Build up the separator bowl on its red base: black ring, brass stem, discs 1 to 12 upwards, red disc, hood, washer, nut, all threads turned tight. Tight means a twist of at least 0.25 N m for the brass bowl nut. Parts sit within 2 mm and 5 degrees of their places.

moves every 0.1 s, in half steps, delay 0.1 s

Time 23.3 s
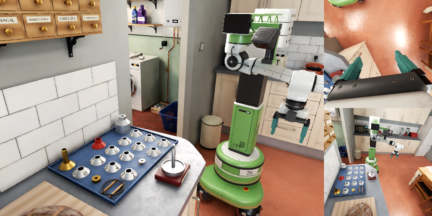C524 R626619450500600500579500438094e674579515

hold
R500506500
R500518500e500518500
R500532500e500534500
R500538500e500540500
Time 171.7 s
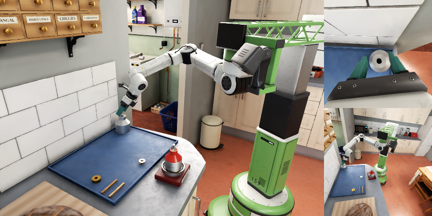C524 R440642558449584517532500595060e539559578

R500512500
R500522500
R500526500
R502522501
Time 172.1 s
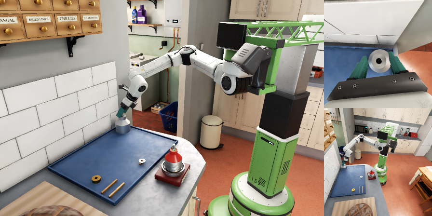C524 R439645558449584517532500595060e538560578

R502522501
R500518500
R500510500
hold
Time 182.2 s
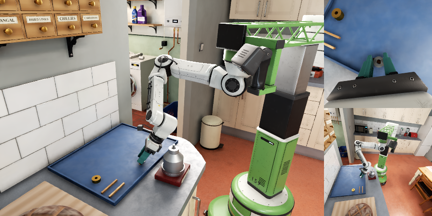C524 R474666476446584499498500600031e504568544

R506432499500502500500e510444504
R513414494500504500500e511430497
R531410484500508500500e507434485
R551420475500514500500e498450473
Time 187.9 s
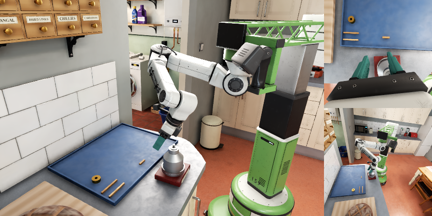C524 R493634456459590514531500595052e497553523

R398540481494496480500
R400544482493496481500
R401544481493498481500
R401544481493498481500
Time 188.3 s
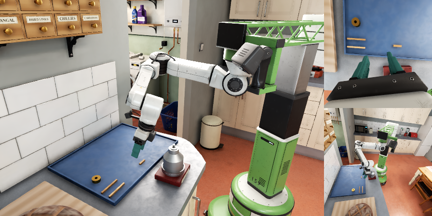C524 R471641452472596509530500596052e496563526

R401546481493498481500
R401546481494498482500
R404544480494498482500
R413540481494498482500
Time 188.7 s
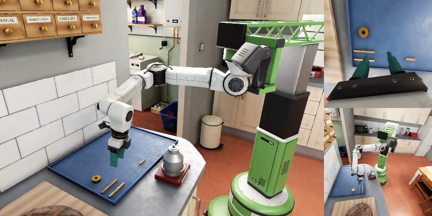C524 R447652448488599504528500596052e493578515

R420536485495498485500
R436538486496498488500
R457542490497498493500
R478536493499500497500
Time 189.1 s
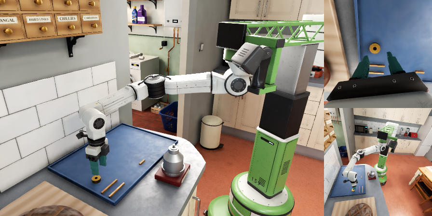C524 R432660445500600500527500596052e492587499

R493520496500500500500
hold
hold
hold
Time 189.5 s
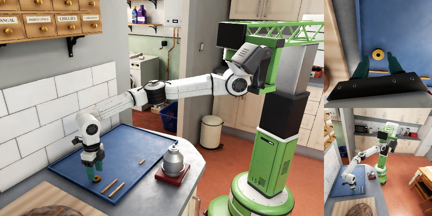C524 R430664445500600500527500596052e492588496

R499510502
R499522502500502500500
R501526503
R502522501
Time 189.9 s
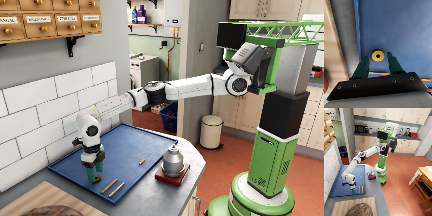C524 R430666445500600500528500596052e492590496

R499520502
R500518500
R500510500
hold
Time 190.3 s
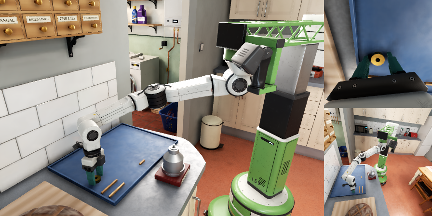C524 R430671445500600500528500596052e493592495

hold
R501498498500500500460
R500498500500500500460
R500498500500500500460
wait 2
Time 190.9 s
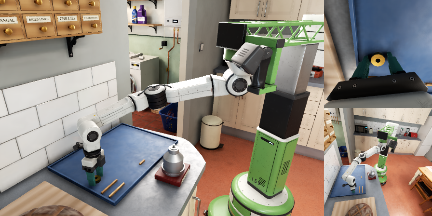C524 R429671445500600500528500596051e493593494

R500500500500500500460
R500500500500500500463
hold
R502496501
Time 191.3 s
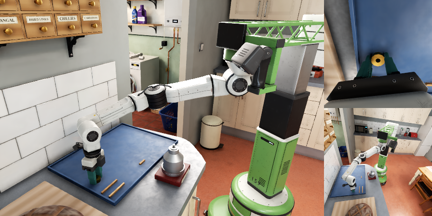C524 R429671445500600500528500596036e493593494

R502480501
R504458500
R524436503500498500500
R550428507500494500500
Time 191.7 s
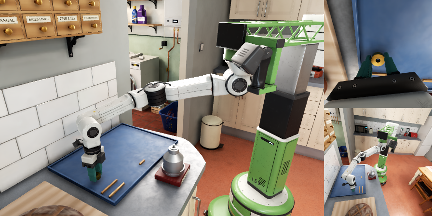C524 R430665445500600500528500596036e492590496

R574436513498490499500
R594452516499488497500
R601462516501486498500
R601462516501486498500
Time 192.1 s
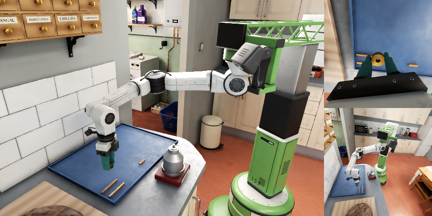C524 R447653448499600500521500598036e492581513

R601462516499486497500
R601462516499486497500
R601462516501486498500
R601462516501486498500
